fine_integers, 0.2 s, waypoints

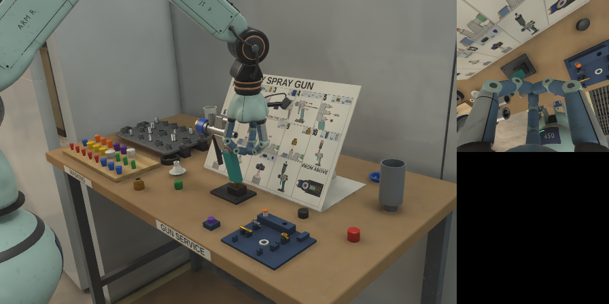R 484 -161 908, 0 8 -100, -87 -50 -4, 0, tips 0 -8 133, 5 3 132, -8 5 133. Base. Camera -167 -835 1268, 62 70 -35, 73 -68 -7
48351,-16135,90815,-26599,15399,516,0,0,-791,13307,548,290,13184,-767,537,13319,0,0,0

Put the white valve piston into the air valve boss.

48593,-15135,90915,-26539,15366,548,0,0,-393,13011,348,190,12984,-359,150,13022,2,7,3
